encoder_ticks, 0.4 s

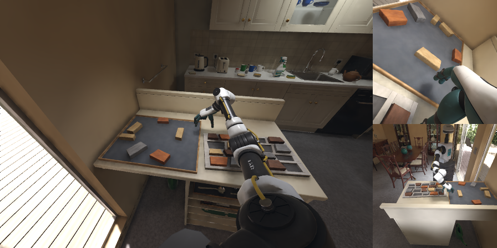R joints 47 50 58 69 -95 -61, 502 -550 964, 0 0 -100, 72 69 0, 91, tips 15 -6 124, 23 100 125, 6 100 125, -10 40 66, -22 39 60. Torso joints 348. Base. Head -38 36. Camera 77 -61 1463, 62 -49 -61, -61 -79 2
2586,2613,2705,2837,968,1348,91,15,-6,124,23,100,125,6,100,125,-10,40,66,-22,39,60,348,0,0,2048,1617,2456

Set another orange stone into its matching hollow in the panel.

2582,2615,2712,2840,968,1352,91,15,-7,125,23,100,125,6,100,125,-10,40,66,-21,39,60,348,82,-2,2130,1619,2456
